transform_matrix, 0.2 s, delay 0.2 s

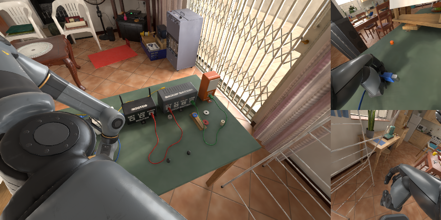R 415 -268 284, 28 -2 -96, -40 -91 -9, 7, tips 17 30 107, 25 63 109, 6 44 75, -13 40 67. L 142 395 -5, -11 26 -96, 85 53 5, 0, tips 14 -47 102, 24 -41 102, 6 -44 65, -13 -42 59. Base. Head 35 50. Camera 113 44 615, 53 37 -77, 57 -82 0
right matrix: 0.875 -0.398 0.276 0.415 -0.408 -0.913 -0.021 -0.268 0.261 -0.094 -0.961 0.284; gripper: 0.007; thumb: 0.017 0.030 0.107; index: 0.025 0.063 0.109; middle: 0.006 0.044 0.075; ring: -0.013 0.040 0.067
left matrix: -0.522 0.846 -0.106 0.142 0.806 0.530 0.265 0.395 0.280 0.053 -0.959 -0.005; gripper: 0.000; thumb: 0.014 -0.047 0.102; index: 0.024 -0.041 0.102; middle: 0.006 -0.044 0.065; ring: -0.013 -0.042 0.059
base: 0.000 0.000 0.000
head: 0.611 0.874

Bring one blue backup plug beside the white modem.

right matrix: 0.875 -0.398 0.276 0.415 -0.408 -0.913 -0.022 -0.268 0.261 -0.093 -0.961 0.284; gripper: 0.008; thumb: 0.017 0.029 0.107; ring: -0.013 0.040 0.066
left matrix: -0.522 0.847 -0.105 0.142 0.806 0.529 0.265 0.396 0.280 0.054 -0.958 -0.008; gripper: 0.020; thumb: 0.018 -0.017 0.108; index: 0.026 -0.068 0.109; middle: 0.006 -0.043 0.076; ring: -0.013 -0.041 0.067
